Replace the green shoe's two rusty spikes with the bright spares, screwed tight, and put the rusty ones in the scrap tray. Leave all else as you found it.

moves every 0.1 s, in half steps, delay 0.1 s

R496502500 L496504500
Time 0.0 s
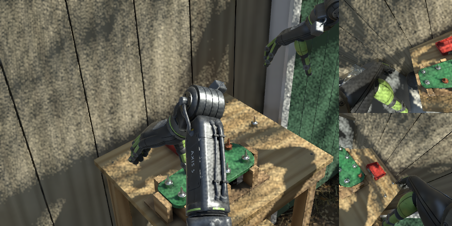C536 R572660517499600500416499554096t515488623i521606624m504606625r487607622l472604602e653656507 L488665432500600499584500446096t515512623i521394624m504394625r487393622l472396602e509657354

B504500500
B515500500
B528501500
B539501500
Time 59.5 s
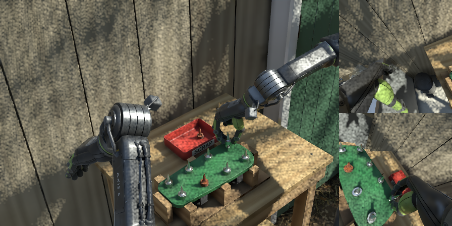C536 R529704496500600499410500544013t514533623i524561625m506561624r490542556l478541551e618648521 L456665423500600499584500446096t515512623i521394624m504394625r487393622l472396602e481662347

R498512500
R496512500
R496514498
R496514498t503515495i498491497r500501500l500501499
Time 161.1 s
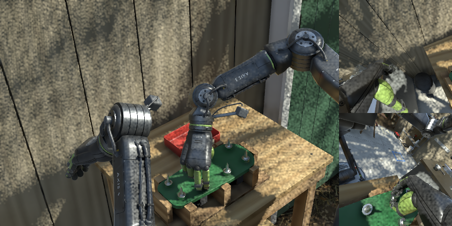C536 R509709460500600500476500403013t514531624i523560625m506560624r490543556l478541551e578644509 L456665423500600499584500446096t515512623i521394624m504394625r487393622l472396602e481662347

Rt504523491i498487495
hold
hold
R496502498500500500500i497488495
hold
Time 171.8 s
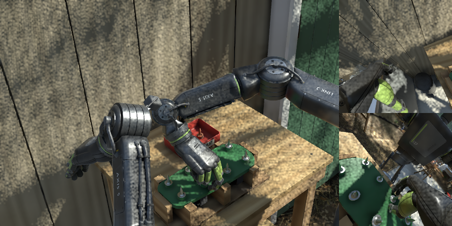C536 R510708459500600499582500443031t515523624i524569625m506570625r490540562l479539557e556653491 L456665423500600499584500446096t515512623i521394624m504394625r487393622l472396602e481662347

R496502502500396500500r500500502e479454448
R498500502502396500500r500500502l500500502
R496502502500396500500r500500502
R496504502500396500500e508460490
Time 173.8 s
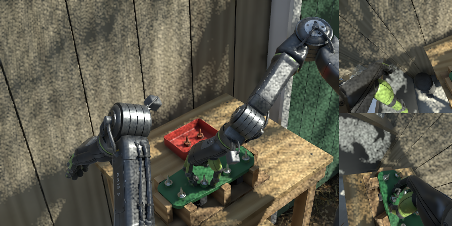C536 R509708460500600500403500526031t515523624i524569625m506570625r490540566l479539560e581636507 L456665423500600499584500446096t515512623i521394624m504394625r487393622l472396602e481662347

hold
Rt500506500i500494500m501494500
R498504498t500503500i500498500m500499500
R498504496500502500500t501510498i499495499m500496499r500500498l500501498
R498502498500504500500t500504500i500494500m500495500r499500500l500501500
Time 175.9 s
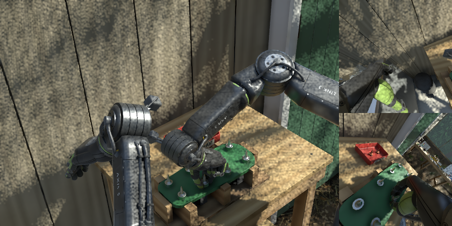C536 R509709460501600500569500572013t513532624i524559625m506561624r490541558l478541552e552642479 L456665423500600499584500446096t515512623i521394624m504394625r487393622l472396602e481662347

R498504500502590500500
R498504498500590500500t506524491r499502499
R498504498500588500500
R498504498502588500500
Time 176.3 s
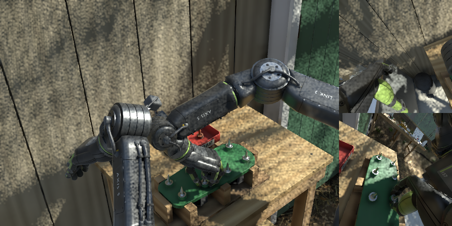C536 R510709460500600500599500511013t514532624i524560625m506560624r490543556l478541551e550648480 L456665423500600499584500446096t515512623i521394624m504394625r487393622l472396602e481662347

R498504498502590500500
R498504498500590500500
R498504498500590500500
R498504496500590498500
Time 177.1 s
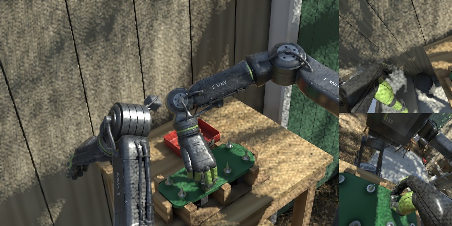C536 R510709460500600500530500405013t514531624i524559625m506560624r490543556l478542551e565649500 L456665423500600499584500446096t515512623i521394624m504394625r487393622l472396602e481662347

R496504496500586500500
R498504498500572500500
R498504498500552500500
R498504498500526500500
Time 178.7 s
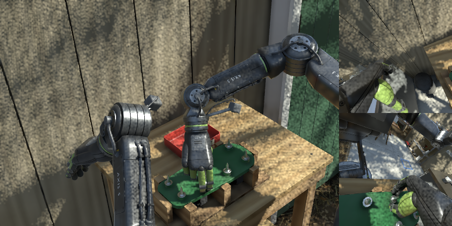C536 R510708459500600500508500400027t514525624i524567625m506568625r490542558l478541553e574646506 L456665423500600499584500446096t515512623i521394624m504394625r487393622l472396602e481662347

R496500500500392500500t501500500r500500504l501500503
R498500502500394500500r500500504l500500503e436504432
R498502502500394500500l500500502
R496502502500392500500r500500502
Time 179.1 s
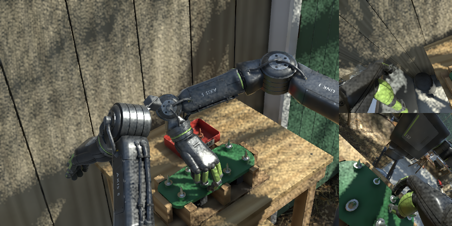C536 R510708459500600499578499437031t515523624i524570625m506570625r490541563l478540557e558651493 L456665423500600499584500446096t515512623i521394624m504394625r487393622l472396602e481662347

R496502502502392500500r500500502
R496502502502394500500l501500501e481468454
R496504502502394500500r500499501
R496504502500394500500
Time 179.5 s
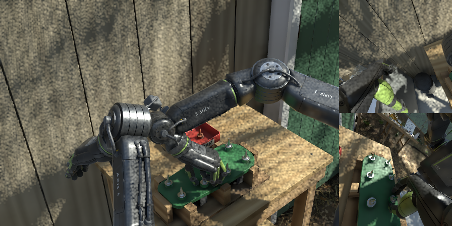C536 R510708460500600500599500513031t515524624i524570625m506570625r490541565l478540559e551649481 L456665423500600499584500446096t515512623i521394624m504394625r487393622l472396602e481662347

R494504502500392500500l500499501e510460494
R494504500500394500500e520442496
R496504498500398500500
R498504498500416500500e526462517
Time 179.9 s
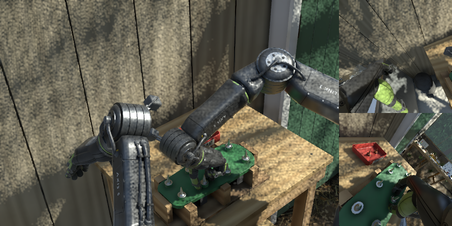C536 R509708460500600500559500581031t515524624i524570625m506570625r490540566l478539560e552640478 L456665423500600499584500446096t515512623i521394624m504394625r487393622l472396602e481662347

R498504500498438500500
R496504500498464498500
R496504500500482500500
hold
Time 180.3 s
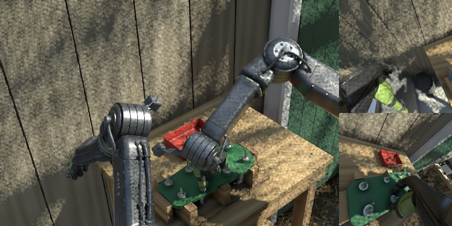C536 R509708460501600500521500598031t515524624i524570625m506570625r490540566l478539560e556635481 L456665423500600499584500446096t515512623i521394624m504394625r487393622l472396602e481662347

hold
hold
R496502498t500511500i500489500m500489500
Rt500506499i500498500m500498500l501500499
R496502498500502498500t500503500i500497500m500498500l501500500
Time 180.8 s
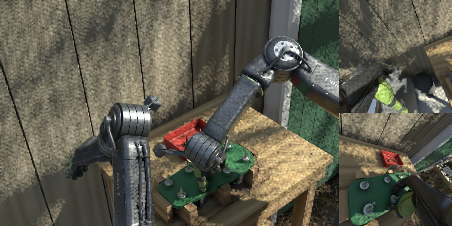C536 R509708460500600500520500598027t515526624i524568625m506568625r490540566l478539560e556635481 L456665423500600499584500446096t515512623i521394624m504394625r487393622l472396602e481662347

R496502500500504498500t500498500i500495500m500496500
R496502500500512500500i500495500m500496500
R498502500500526500500i500495500m500495500
R498502500500546500500t501506499i499498499m500498499
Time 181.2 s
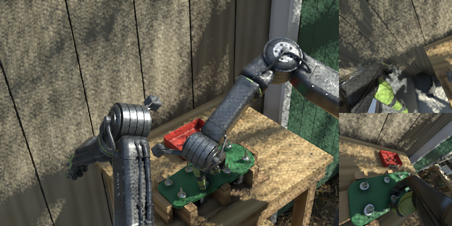C536 R509708460500600500524500597019t515527624i524561626m506562625r490540566l479539560e556635481 L456665423500600499584500446096t515512623i521394624m504394625r487393622l472396602e481662347

R498504498500568500500t501516496i499493498m499494498r500501498l500501498
R498504498502582500500t502524492i498490496m499491495r500500497l501500497
R498504500502586498500t503524492i498489496m499490495l501500497
R498504500500584498500i498487496m500489495r500500497l501500497
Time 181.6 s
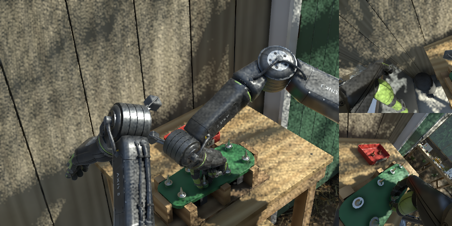C536 R509708460500600500566500575014t514531624i524559625m506560625r490541564l479539558e552640477 L456665423500600499584500446096t515512623i521394624m504394625r487393622l472396602e481662347

R498504498500584500500t503523492r500500497
R500504498500586500500i497488495l500500498
R498504498500586500500r500500497l500500498
R498506498500584500500
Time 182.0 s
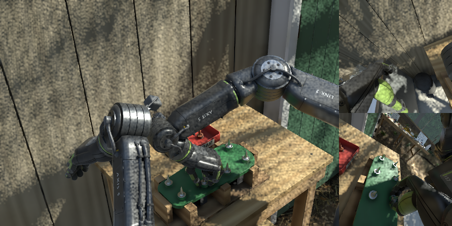C536 R510708460500600500598500519013t514531624i525558625m506560624r490540561l479539555e550646478 L456665423500600499584500446096t515512623i521394624m504394625r487393622l472396602e481662347

R498504496502586500500r500501497l500501498
R498504496500586498500
R498504496500584500500
R498504496500586500500t503524491r500501498l500501499
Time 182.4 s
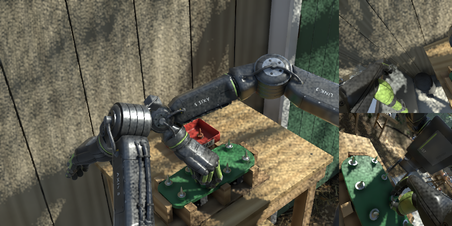C536 R510709460500600500589500455013t515531624i523559625m506559624r490541558l478540553e554648486 L456665423500600499584500446096t515512623i521394624m504394625r487393622l472396602e481662347

R498504496500586500500
R498504498500586500500
R496504496500586500500r500502499l500501499
R496502498500586500500
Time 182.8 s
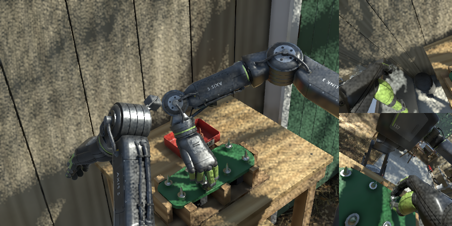C536 R510709460500600500543500410013t512531624i523558624m506560624r490541556l478541552e564646498 L456665423500600499584500446096t515512623i521394624m504394625r487393622l472396602e481662347

R494502498502586500500t508525491i499490497
R494504498500570500500
R494502498500542500500t510524491i498491497m499488495
R494502498500522500500
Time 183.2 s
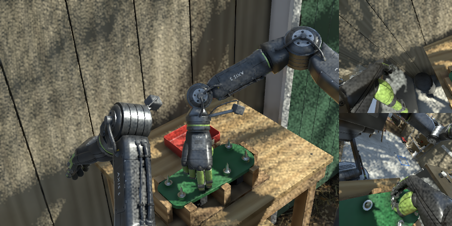C536 R510709459501600500484500401012t510531624i524557625m507560625r490543556l478542551e576641506 L456665423500600499584500446096t515512623i521394624m504394625r487393622l472396602e481662347

R496504500500516500500t512525491
R496504500502514500500
R496504500502514500500t513525491
R496502500500500500500
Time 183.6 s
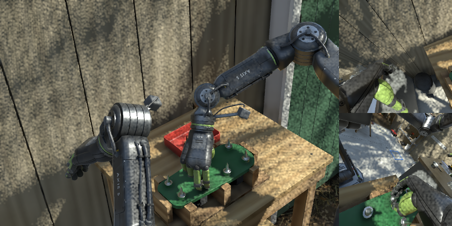C536 R510708459501600499471500404012t509531623i524557625m506560625r490543556l478542551e579638507 L456665423500600499584500446096t515512623i521394624m504394625r487393622l472396602e481662347

Rt514525491i497490496
R498504498
hold
Rt515525490i498489495m499490495
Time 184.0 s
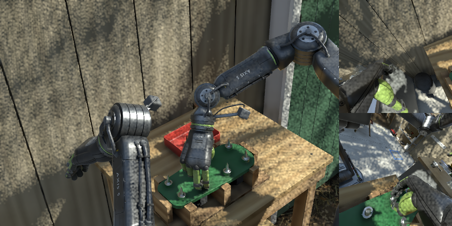C536 R509708459501600499470500405012t510531624i524558625m506559625r490543556l478542551e579639507 L456665423500600499584500446096t515512623i521394624m504394625r487393622l472396602e481662347

Rt514523492i498490496m499491496
R498502498500498500500t506511497i499495498m500496498
R498502498502494500500t499500500i499501500m501501500
R498500498502480500500t499497500i499503500m501503500
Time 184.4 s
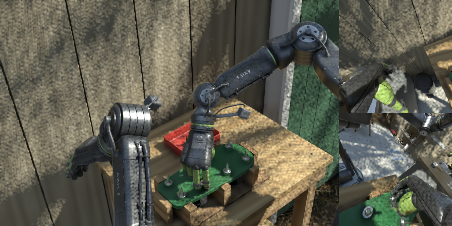C536 R509708459501600499471500404013t511531624i524558625m505559624r490543556l478542551e579639507 L456665423500600499584500446096t515512623i521394624m504394625r487393622l472396602e481662347

R498498500500464500500t499496500i500505500m500504500
R498490500500442500500t502492500i500512500m500510500r500499502l500499501
R496476500500422500500t503493500i500510500r500498506l501498505
R496466500500414500500t504496500r500499504l500499504
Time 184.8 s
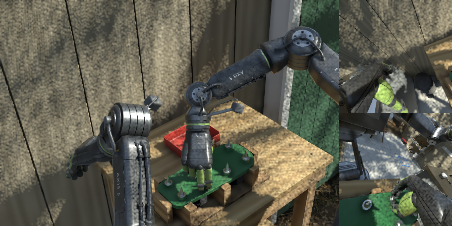C536 R510708459500600500491500400020t510527624i524562625m506563625r490543556l478542551e574642505 L456665423500600499584500446096t515512623i521394624m504394625r487393622l472396602e481662347

R498464500500416500500t503500500r500497504l501498504
R498468502500432500500r500498504l501498503
R496476500500450498500l501499503
R496488500500472498500
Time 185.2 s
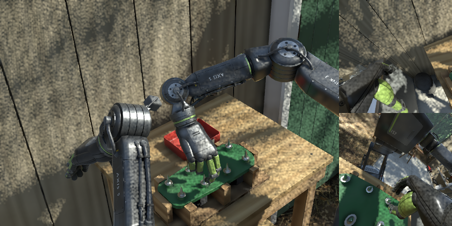C536 R510699459499600500555500416033t514522624i523571625m506571625r490540562l479539556e563644496 L456665423500600499584500446096t515512623i521394624m504394625r487393622l472396602e481662347

Rr500500502l500500501
Rl500500501
Rr500501501l500500501
Rr500501501
Rt500498501i500503502m500498500
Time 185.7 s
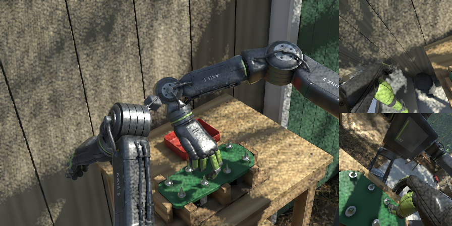C536 R510697459500600500565500424033t514523624i523571625m506571625r490540565l479539559e560644493 L456665423500600499584500446096t515512623i521394624m504394625r487393622l472396602e481662347

Rt500490502i498513503m499487492
Rt500477501i495525501m499474473
Rt501471499i495529498m500476460
Rt501475497i494521496m501488463
Rm501497481
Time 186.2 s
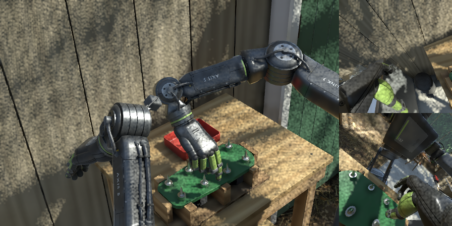C536 R510697459500600500565500424054t515502626i519595627m505546598r490540566l479539559e560644493 L456665423500600499584500446096t515512623i521394624m504394625r487393622l472396602e481662347

Rm501498492
Rm500500495
R498502500500498500500t500502500i500496501
R496502500500486500500t500511501i500483499m500501497
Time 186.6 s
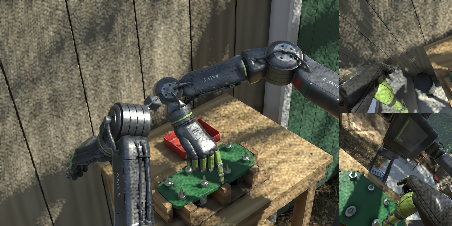C536 R510697459500600500565500424071t515488623i516605624m506543577r490540566l479539559e560644493 L456665423500600499584500446096t515512623i521394624m504394625r487393622l472396602e481662347

R496502500500470500500t500515501i500484498
R496504498500448500500t500514497i500487492
R496504498500426500500t499512491i500487484e471494455
R496502498500416500500t500513483i500489486
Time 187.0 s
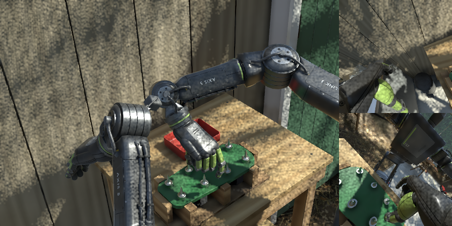C536 R510697459500600500580500441048t516503624i516587622m506544574r490540566l479539559e557645489 L456665423500600499584500446096t515512623i521394624m504394625r487393622l472396602e481662347

R496502496500414500500i501490491e479474452
R498504498500412500500t501511491i500498498e489458454
R498502498500412500500t500504497i500495500
R498502498500412498500t500503499i500497500
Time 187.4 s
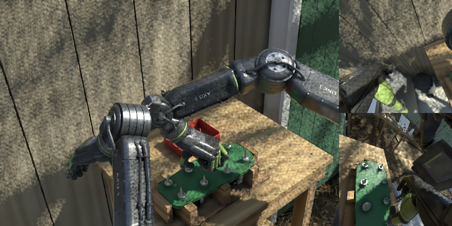C536 R510697459500600500600500502027t516516608i516574608m506544574r490540566l479539559e552640478 L456665423500600499584500446096t515512623i521394624m504394625r487393622l472396602e481662347

R500504500500412498500t501503500
R500502500500412500500t500500499
R500502498498412500500t501504499i501495498m500500499r500500499l500501499e524462511
R500502500498412500500t500501500i500499500m500499500r499500500l500500501
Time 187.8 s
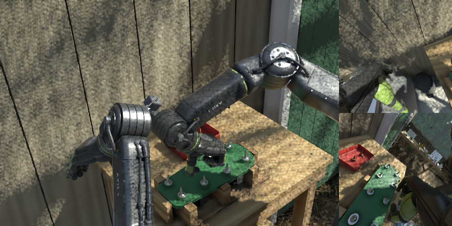C536 R510697459500600500577500564022t517521607i517571608m506544574r490540566l479539559e553635476 L456665423500600499584500446096t515512623i521394624m504394625r487393622l472396602e481662347

R500504502500412500500t500504499i501495498m500500499r500500499l500500499e533464523
R500504502500414500500t500501500i500502501m500500501r500500501l500500501
R500502502498414500500
R498502504498418500500
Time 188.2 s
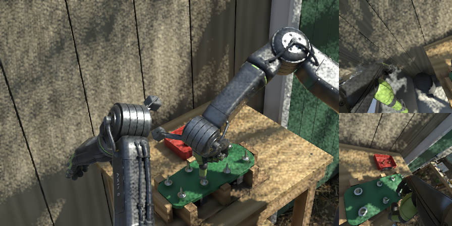C536 R511697459500600500520500598017t516524606i517567606m506543574r490540565l478539559e560628480 L456666423500600499584500446096t515512623i521394624m504394625r487393622l472396602e481662347

R498504504500426500500
R498502502500444500500
R498502500500466498500
R496512500500484498500
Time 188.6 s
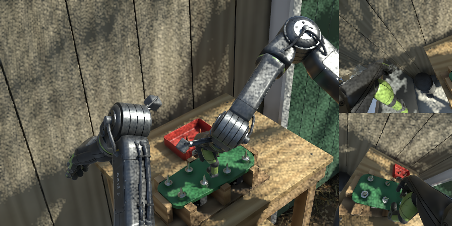C536 R511697460500600500469500595019t517523606i517570608m506544575r490540566l478539560e568626490 L456665423500600499584500446096t515512623i521394624m504394625r487393622l472396602e481662347

R496524500500494500500
R498540500
R498552500
R498554500
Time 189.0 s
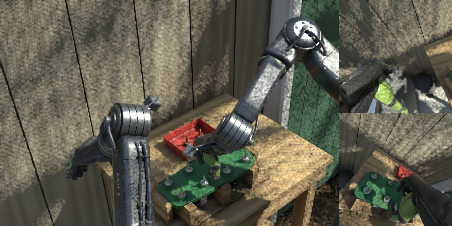C536 R511701460500600500458500591019t517523606i517570608m506544575r490540566l478539560e568628492 L456665423500600499584500446096t515512623i521394624m504394625r487393622l472396602e481662347

R498550500
R496538498
R496524500
R498512500
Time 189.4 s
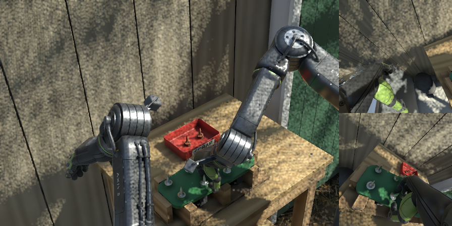C536 R511711460500600500458500591019t517523606i517570608m506544575r490540566l478539560e564634492 L456665423500600499584500446096t515512623i521394624m504394625r487393622l472396602e481662347

hold
hold
R492504496t500502500i500498500
R488506494500502500500t500505500i500495500
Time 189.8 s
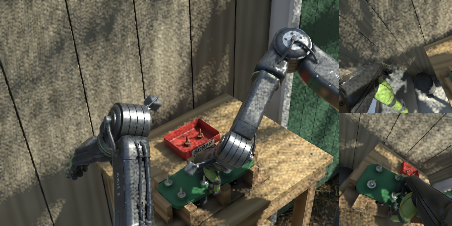C536 R511713460500600500458500591019t517523606i517570608m506544575r490540566l478539560e564634492 L456665423500600499584500446096t515512623i521394624m504394625r487393622l472396602e481662347

R490506496t501504500
Rt501503500i501495500
R496504500500502500500t501502500i501495500
Rt500502500i500495500
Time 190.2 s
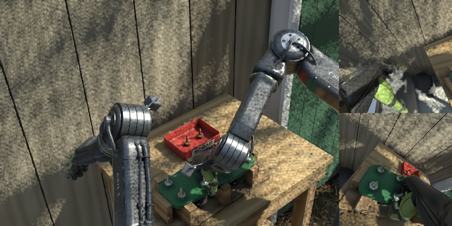C536 R510713459500600500459500591012t517527606i517565608m506543575r490540566l478539560e563635491 L456665423500600499584500446096t515512623i521394624m504394625r487393622l472396602e481662347

R498502498500502498500t500502500i499500500
R498502498500506498500t500501500i500499500
R498504498500518500500t501508496i502490495m500500498r500500498l501500499
R498504498500528500500t502517491i504481489m500500497r500500497l501500497
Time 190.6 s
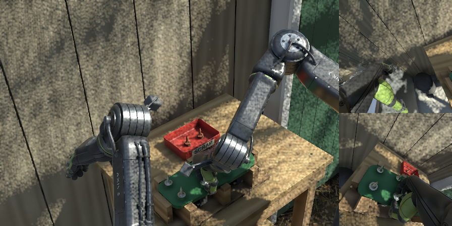C536 R510713459501600500462500592009t518529606i518564608m506544575r490540566l478539560e562635490 L456665423500600499584500446096t515512623i521394624m504394625r487393622l472396602e481662347

R498502498500532500500t503524487i505476484m500500497
R498502498500534500500m500500497r500500497l501500497
R500502498500536500500t504525486i505475483m500500497r500500497l501500498
R500504498502536500500t506525486m500500497r500500497l500500498
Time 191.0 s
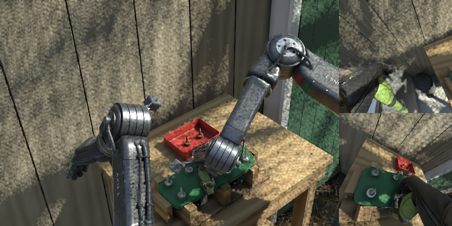C536 R510713459500600500481500598007t516531606i518563608m506544572r490540563l479539557e559636487 L455666423500600499584500446096t515512623i521394624m504394625r487393622l472396602e481662347

R500504496502534498500t507525485m500500497r500500497l500500498
R500504496500534498500m500500497r500500497l500500498
R500504496500526500500
R500504496500518500500m500500497r500501498l500501498
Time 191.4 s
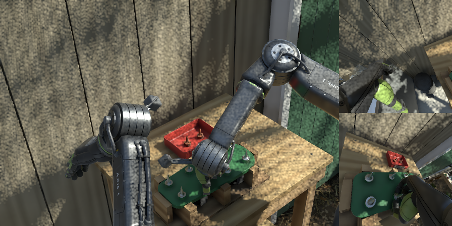C536 R510713459500600500507500600007t514531606i519563608m506544568r491540560l479539554e556638483 L456665423500600499584500446096t515512623i521394624m504394625r487393622l472396602e481662347

R500504496500514498500
R500504496500512498500
R498502498500500500500t509524484m500501497r499501499l500501499
hold
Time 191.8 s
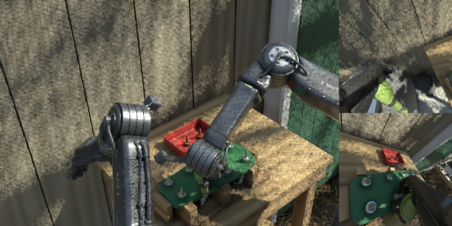C536 R510713459500600501520499598006t513532606i519563608m506544565r491541558l479540552e555639482 L456665423500600499584500446096t515512623i521394624m504394625r487393622l472396602e481662347

R498502498500498500500
Rt510524484i504475482r500501499l500501499
hold
Rt509521487i503477485
R498502500498500500500t504510496i501489495
R498502500498498498500t500499500i500501500r500499501l500499501
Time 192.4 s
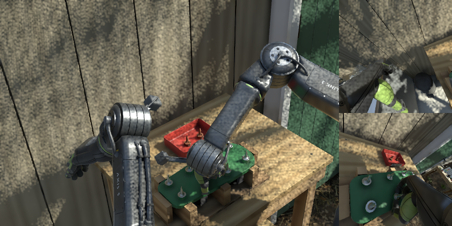C536 R510713459500600501518499598007t513532607i519563609m506545563r490542556l478542551e555639482 L456665423500600499584500446096t515512623i521394624m504394625r487393622l472396602e481662347

R498502500500496498500t500497500i500503500
R498502500500496500500t499495501i500505500
R500500500t500490501i498509499m500499504r500500503l501499502
R504496498t502493500i498507499m500499506r500499504l501498503
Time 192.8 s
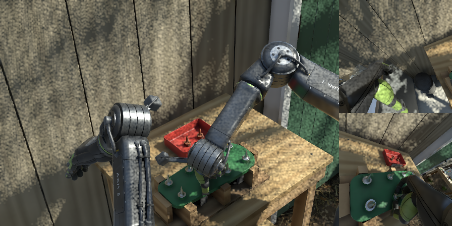C536 R510713459500600500515500599011t513529607i519566609m506545563r490541557l478541552e555639483 L456665423500600499584500446096t515512623i521394624m504394625r487393622l472396602e481662347

R502484498t503497499i498503499m500500506l501499505
R500470498m500500506r500499506l500499504
R498450498500508498500t502501499m500500505l500499503
R500432496500520498500m500499504r500501503l500500502e516456486
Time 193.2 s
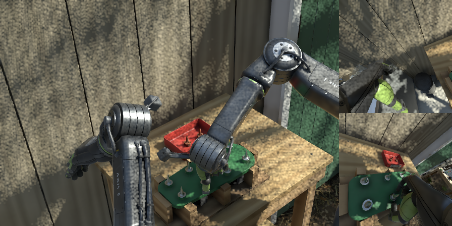C536 R511709459500600500515500599020t515523607i517572608m506544570r490540562l479539556e557636483 L456665423500600499584500446096t515512623i521394624m504394625r487393622l472396602e481662347

R506422492500536500500r500500502l501500502e517440470
R512422486500550500500m500500501r500500501e519432458
R514428486500552498500m500500501e517442458
R514436486500548498500e515458466
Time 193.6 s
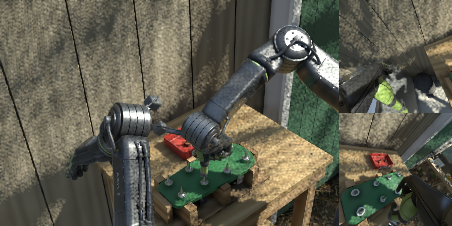C536 R512694458500600500535500594019t517523606i517571608m506543573r490540566l479539559e560625477 L456665423500600499584500446096t515512623i521394624m504394625r487393622l472396602e481662347

R510454490500536500500e512472480
R504474494500522500500e508486492
R500490498500512498500e504494498
R498498498e502498502
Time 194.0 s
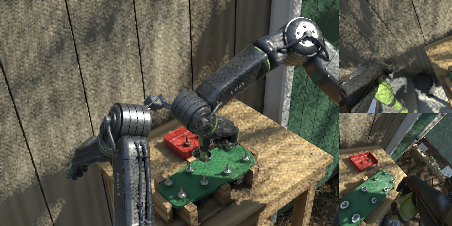C536 R516681455500600499564501577019t517523606i517571608m506543574r490540566l479539559e562619472 L456665423500600499584500446096t515512623i521394624m504394625r487393622l472396602e481662347

hold
hold
hold
hold
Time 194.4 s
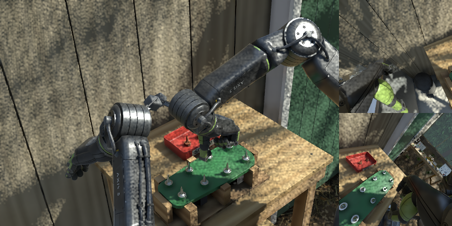C536 R516680455500600500565500576019t517523606i517571608m506543574r490540566l479539559e562619472 L456665423500600499584500446096t515512623i521394624m504394625r487393622l472396602e481662347

hold
hold
hold
hold
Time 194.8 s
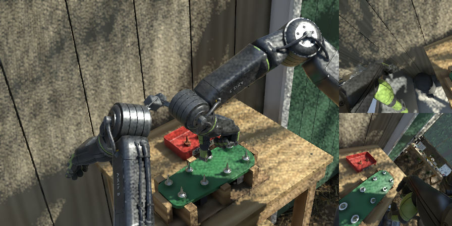C536 R516680455500600499565500576019t517523606i517571608m506543574r490540566l479539559e562619472 L456665423500600499584500446096t515512623i521394624m504394625r487393622l472396602e481662347

hold
hold
hold
hold
